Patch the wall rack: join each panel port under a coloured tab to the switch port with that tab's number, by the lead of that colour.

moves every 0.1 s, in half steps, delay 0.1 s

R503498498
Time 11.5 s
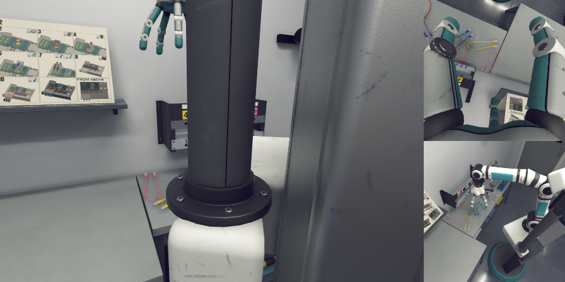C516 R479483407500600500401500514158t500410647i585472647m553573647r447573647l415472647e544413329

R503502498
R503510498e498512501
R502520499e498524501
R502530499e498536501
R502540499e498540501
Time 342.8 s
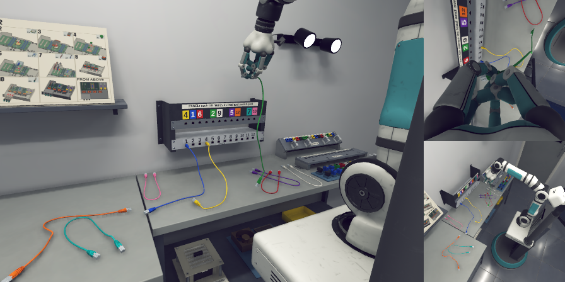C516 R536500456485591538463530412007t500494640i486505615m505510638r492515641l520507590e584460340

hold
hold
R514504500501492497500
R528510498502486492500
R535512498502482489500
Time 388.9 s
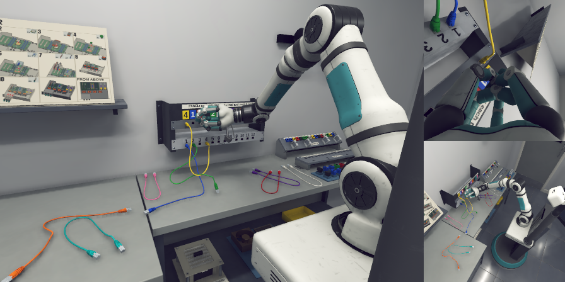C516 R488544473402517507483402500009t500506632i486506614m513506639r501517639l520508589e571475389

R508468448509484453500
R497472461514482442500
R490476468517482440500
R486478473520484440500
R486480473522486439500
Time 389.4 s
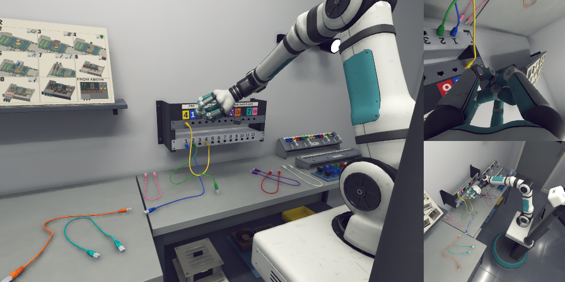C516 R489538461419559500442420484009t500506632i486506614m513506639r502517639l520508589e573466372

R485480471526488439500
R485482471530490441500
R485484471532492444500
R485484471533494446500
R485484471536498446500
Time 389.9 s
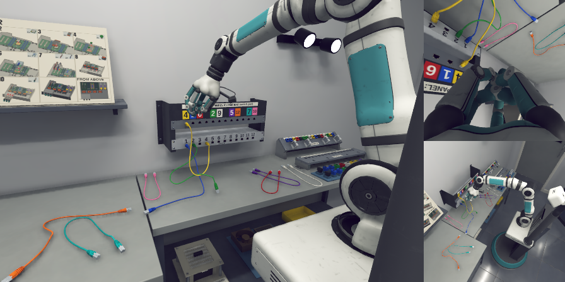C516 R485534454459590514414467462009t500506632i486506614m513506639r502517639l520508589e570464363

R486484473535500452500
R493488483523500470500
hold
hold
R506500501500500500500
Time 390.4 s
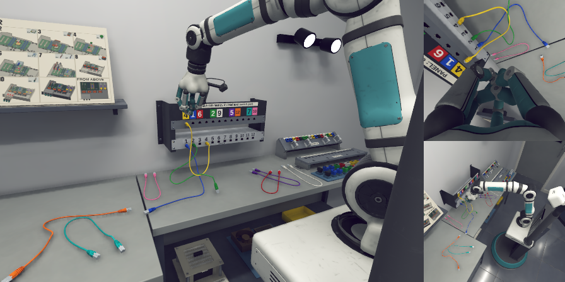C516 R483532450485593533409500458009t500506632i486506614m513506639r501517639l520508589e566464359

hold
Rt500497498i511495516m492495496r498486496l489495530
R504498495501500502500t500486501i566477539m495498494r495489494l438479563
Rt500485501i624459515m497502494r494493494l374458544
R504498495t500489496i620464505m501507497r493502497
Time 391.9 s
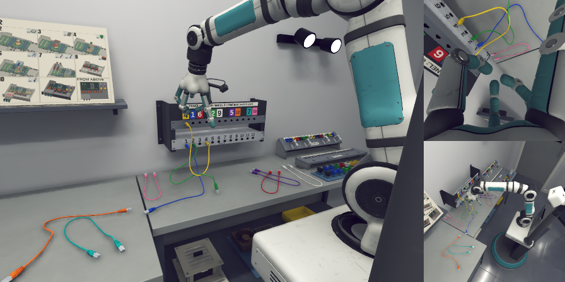C516 R484532450485593534409500458021t500481633i611464631m511515633r489516633l391465632e567464358

hold
Ri500500499l494498494
Ri493503506l502500502
Ri489504509l508502507
Ri485505511l516505512
Rl518506512
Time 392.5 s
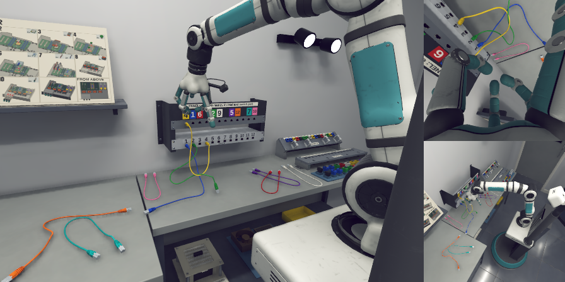C516 R484532450485593534409500458021t500481633i608465633m511515633r489516633l392465634e567464358

Ri492502505l519506511
Rl519506509
Rl520507508
Rl520507506
Rl521507505
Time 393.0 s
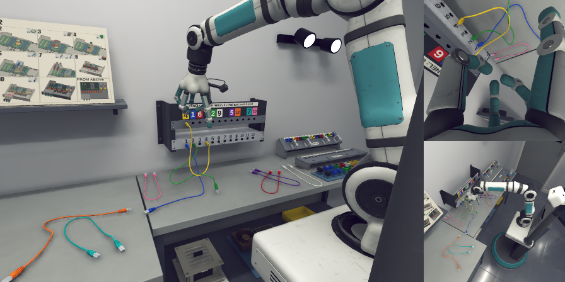C516 R484532450485593534409500458021t500481633i596469642m511515633r489516633l417473649e567464358

Rl521507503
Rl521507502
Rl521507500
Ri494502503l521507499
Ri491503504l521507497
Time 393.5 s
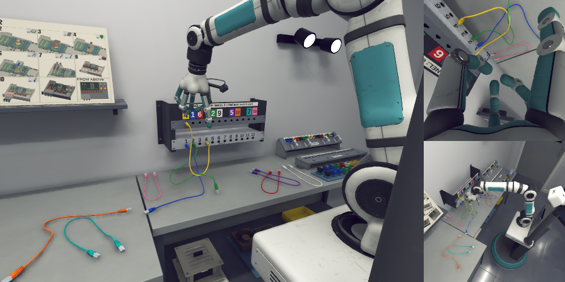C516 R484532450485593534409500458021t500481633i595469642m511515633r489516633l451484655e567464358

Ri480507508l520506496
Ri480507507l520506494
Ri480507506l519506493
Ri480507504l519506492
Ri479507503l518506490
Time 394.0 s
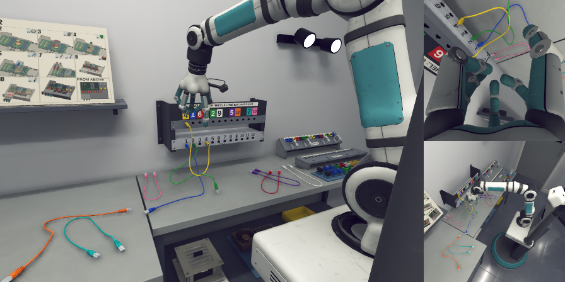C516 R484532450485593534409500458021t500481633i576475650m511515633r489516633l478493650e567464358

Ri479507501l517506489
Ri479506500l516505488
Ri480506498l515505487
Ri480506497l514505486
Ri480507495l513504485
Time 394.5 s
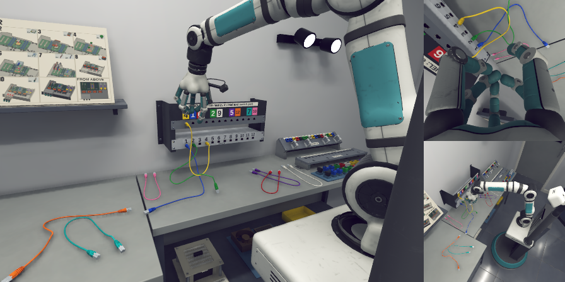C516 R484532450485593534409500458022t500481633i543486653m511515633r489516633l506502634e567464358

Ri481506494l510504487
R504500502i482506493l506502490
R499506523503500501500i482506491l503501492
R493514543504500502500i483506490l502501493
R492518556504500502500i484505489l501501493
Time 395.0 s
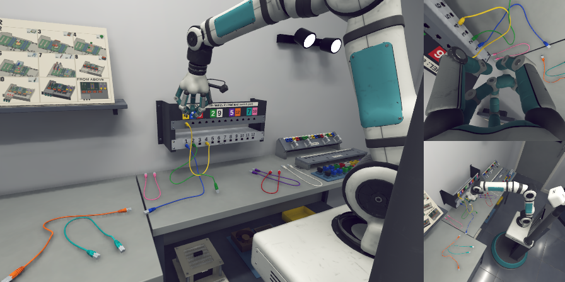C516 R484532451484593534409500458022t500481633i517494645m511516633r489516633l519506617e566464359

R490518557504500502500i485505488l501500493
R490516557504500502500i486505487l501500493
R492518556504500502500i487504486l500500493
R494518555504500502500i488504485l500500493
R493516551504500502500i488504485l499500494
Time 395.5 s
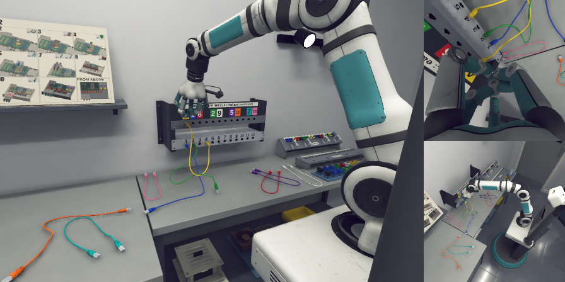C516 R480538467483591537409500458022t500481633i494502628m511515633r489516633l521507605e559468369

R497508531i490503486l499499494
R500502510i492503487l498499495
hold
Ri495502489l499499500
Ri495502490
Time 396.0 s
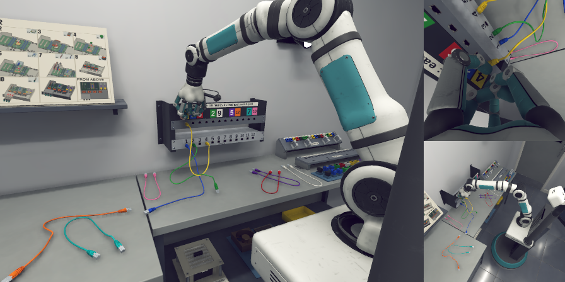C516 R478541475482591538409500458022t500481633i486504617m511515633r489516633l520507591e556471374

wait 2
R501506502
R500514507
R500518510
R498518508
R498518508
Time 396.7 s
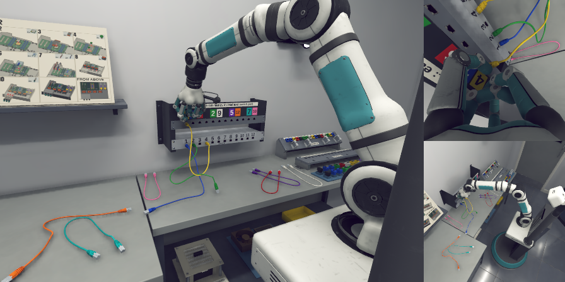C516 R478543476482591538409500458022t500481633i486504615m511515633r489516633l520507590e555472375

R500516507
R500514507
R501510504
R501508504
R502508503
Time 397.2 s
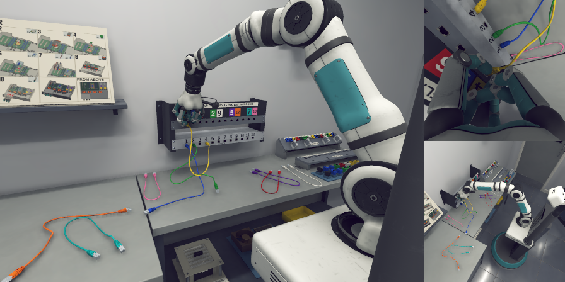C516 R477548478482591538409500458022t500481633i486504615m511515633r489516633l520507590e553473377

R502508503
R501508504
hold
R501502502
hold
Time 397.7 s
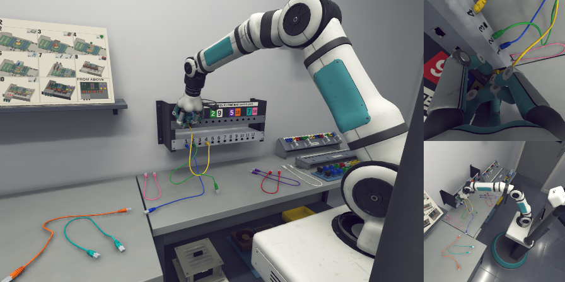C516 R476550479482590539409500458021t500481633i486504615m511515633r491516632l520507590e553474378

hold
hold
Rt500510508m495493501r504492501
Rt500515501
Rt500521492m495493501r504492501
Rt500525481m494492497r504492500
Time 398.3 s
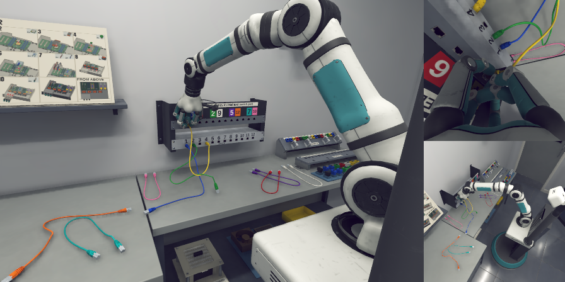C516 R476550479482590539409500458009t500489638i486504615m508510634r493513635l520507590e553474378

Rt500525481m493491496r504489497
Rt500525480r502487495
Rt500525480m494489494r501484493
R500502500t500525480m494489493
hold
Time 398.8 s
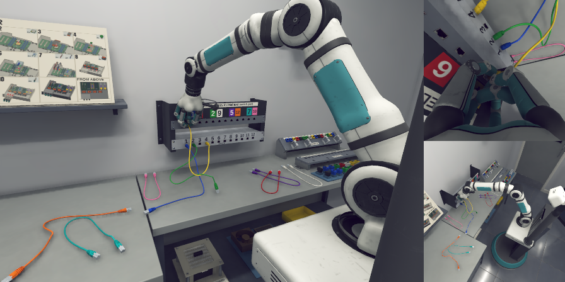C516 R477550479482591539409500458007t500493640i486504615m506511637r494515639l520507590e553474378

Rm494488492r501483491
hold
hold
Rr501485493
hold
Rr501485492
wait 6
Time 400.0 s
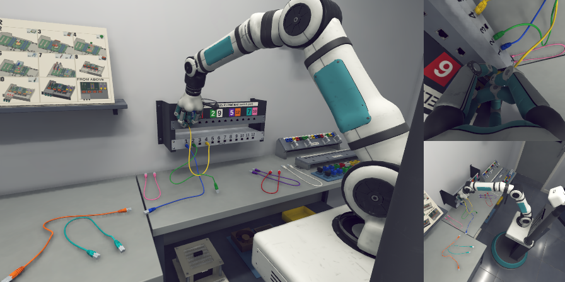C516 R477550479483591539409500458007t500495641i486504615m506511638r493515640l520507590e553474378

R497504502505500504500
R497502502511500505500
R498498504513498505500
R496496505514498507500
R497494507514498507500
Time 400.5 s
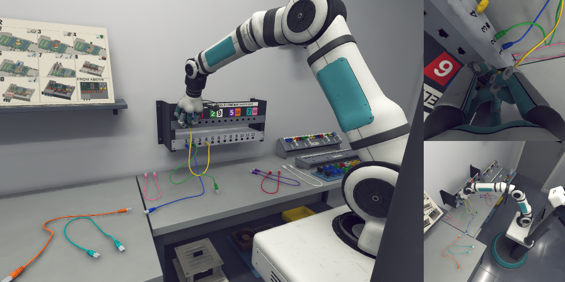C516 R477550479481588544409501459007t500494641i486504615m505511637r493515640l520507590e554473376

R496492508512500507500
R494492509509500506500
R493494512
R493496512504498502500
R493494514504498502500
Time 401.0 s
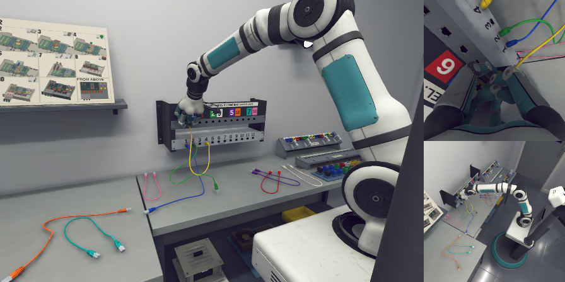C516 R477549479478583551409500459007t500495642i486504615m506511637r493515640l520507590e556471374

R490494517
R491494518505498504500
hold
R491494516m496491495
hold
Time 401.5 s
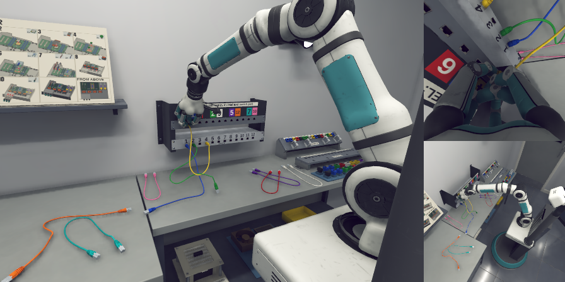C516 R477549480477583551409501458007t500495642i486504615m506511637r494515640l520507590e556471374

hold
Rt500521482
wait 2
R495496511
R497496507
R498496501501500502500
R501498497500500500500
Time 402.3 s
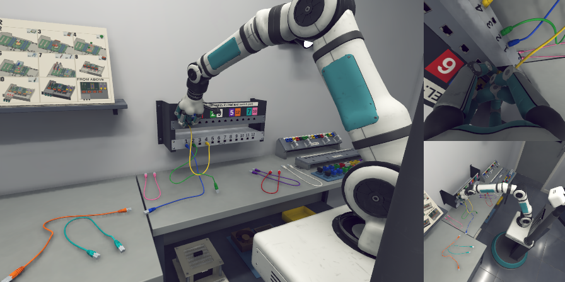C516 R477549480477582552409501458007t500494642i486504615m506511637r494515640l520507590e556471374

R504498492
R505498489
R506498491
hold
R504498492
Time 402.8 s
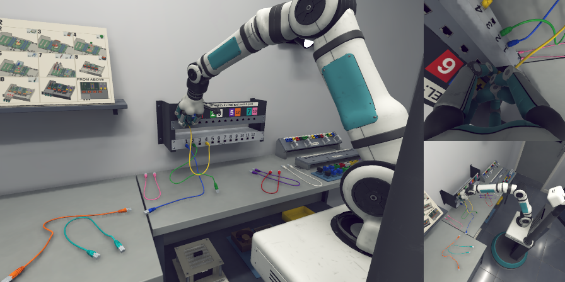C516 R477549479477582552409501458007t500495642i486504615m505511638r492515641l520507590e557470373

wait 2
Rt500492501m505505500r496504501
Rt500489503m510509507r496501504
R504498492t500489503m512508507r498498503
Rt500489502m504500503r502495501
Rt500489502m497495501r503496501
